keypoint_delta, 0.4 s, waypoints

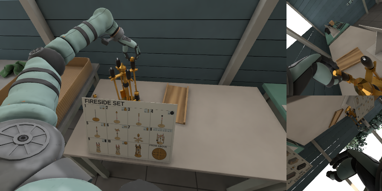R 599 386 51, 73 2 68, -68 5 73, 16, tips 13 25 105, 20 54 105, 6 53 105. L -71 369 594, 0 100 0, -100 0 -5, 16, tips 13 -25 104, 20 -53 105, 5 -54 105. Base. Head 32 44. Camera 703, -3 73 68, 100 4 0

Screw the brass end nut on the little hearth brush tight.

R500500500498501504504500497t500500500i500500500m500500500 L501500500497501510504501489t500503500i500498500m500497500 B500500500 E499500
